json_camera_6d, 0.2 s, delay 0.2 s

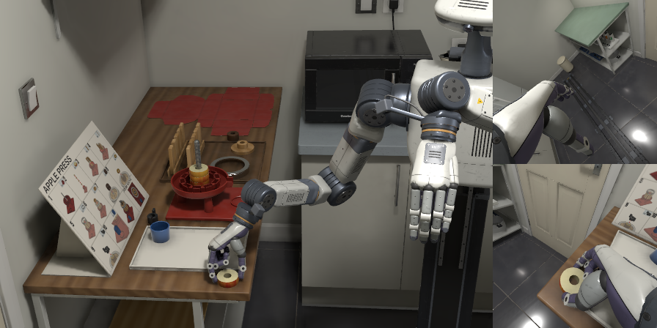R -49 287 1716, 10 99 4, -99 11 -12, 33, tips 15 13 124, 15 78 125, 6 44 67, -9 40 59, -21 40 54. L 310 94 1191, 4 89 46, 31 -45 84, 96, tips 15 12 123, 21 -106 124, 4 -106 125, -13 -107 122, -28 -104 102. Base. Camera 1059, -4 -89 -46
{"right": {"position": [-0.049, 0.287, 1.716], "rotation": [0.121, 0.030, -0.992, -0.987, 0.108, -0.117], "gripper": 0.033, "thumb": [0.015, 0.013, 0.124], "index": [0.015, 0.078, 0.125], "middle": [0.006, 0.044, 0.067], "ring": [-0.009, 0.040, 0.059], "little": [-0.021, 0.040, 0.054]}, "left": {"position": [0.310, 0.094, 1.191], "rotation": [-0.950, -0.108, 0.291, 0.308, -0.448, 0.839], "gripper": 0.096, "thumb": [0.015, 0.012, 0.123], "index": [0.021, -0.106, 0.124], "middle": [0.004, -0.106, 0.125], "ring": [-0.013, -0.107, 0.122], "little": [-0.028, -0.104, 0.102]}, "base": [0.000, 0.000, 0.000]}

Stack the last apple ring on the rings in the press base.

{"right": {"position": [-0.055, 0.253, 1.725], "rotation": [0.121, 0.030, -0.992, -0.987, 0.107, -0.117], "gripper": 0.018, "thumb": [0.016, 0.029, 0.122], "index": [0.016, 0.064, 0.123], "middle": [0.006, 0.044, 0.064], "ring": [-0.010, 0.041, 0.057], "little": [-0.021, 0.041, 0.052]}, "left": {"position": [0.310, 0.094, 1.191], "rotation": [-0.951, -0.108, 0.291, 0.308, -0.448, 0.839], "gripper": 0.096, "thumb": [0.015, 0.012, 0.123], "index": [0.021, -0.106, 0.124], "middle": [0.004, -0.106, 0.125], "ring": [-0.013, -0.107, 0.122], "little": [-0.028, -0.104, 0.102]}, "base": [0.000, 0.000, 0.000]}
